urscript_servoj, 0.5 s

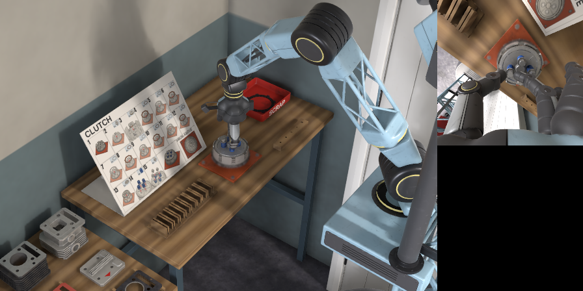R joints -40 30 -44 115 29 46 24, 632 49 119, 0 0 -100, 70 -71 0, 13, tips 0 -19 176, 30 112 166, 0 17 178, -30 112 167. Torso joints 487. Base. Camera -359 1367 1486, 47 -60 -65, -78 -63 1
servoj([-0.6983, 0.5295, -0.7635, 2.0148, 0.5074, 0.7959, 0.4250])
rq_move(233)
set_thumb([0.000, -0.019, 0.176])
set_index([0.030, 0.112, 0.166])
set_middle([0.000, 0.017, 0.178])
set_ring([-0.030, 0.112, 0.167])
set_torso([0.487])
set_base([0.000, 0.000, 0.0000])

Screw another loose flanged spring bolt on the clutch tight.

servoj([-0.4987, 0.4609, -0.5057, 2.0157, 0.3267, 0.7417, -0.4075])
rq_move(231)
set_thumb([0.000, -0.020, 0.176])
set_index([0.030, 0.126, 0.157])
set_middle([0.000, 0.018, 0.178])
set_ring([-0.030, 0.124, 0.157])
set_base([0.000, 0.000, -0.0001])
